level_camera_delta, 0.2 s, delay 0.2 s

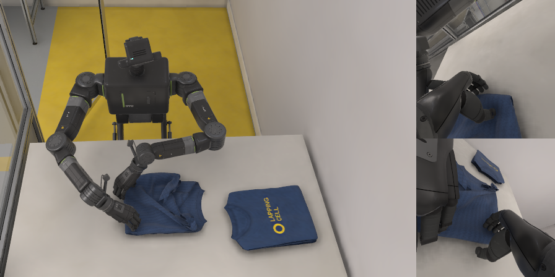R -205 1637 932, 9 100 -2, 99 -9 -15, 50, tips 15 14 124, 21 79 125, 4 79 125, -13 79 122, -27 82 109. L -229 1636 1089, 5 100 4, 82 -7 56, 50, tips 15 -14 125, 21 -79 125, 4 -79 125, -13 -79 122, -28 -82 109. Base. Camera 2465, 6 76 65, 100 -8 0

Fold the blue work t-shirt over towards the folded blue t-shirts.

R501506500t500500500i500500500m500500500r500500500l500500500 L501507500500500500501t500500500i500500500m500500500r500500500l500500500 B500500500
